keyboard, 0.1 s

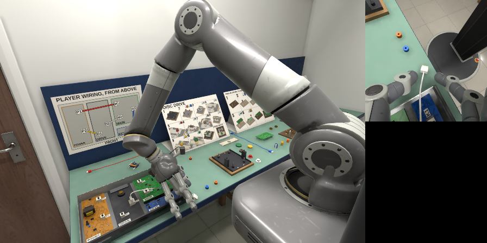R -8 499 557, 59 81 0, 1 -1 -100, 30, tips 0 -28 175, 30 122 160, 0 26 178, -30 125 156. Base. Camera 1380, -2 37 93, 100 5 0

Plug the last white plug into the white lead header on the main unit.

> f1
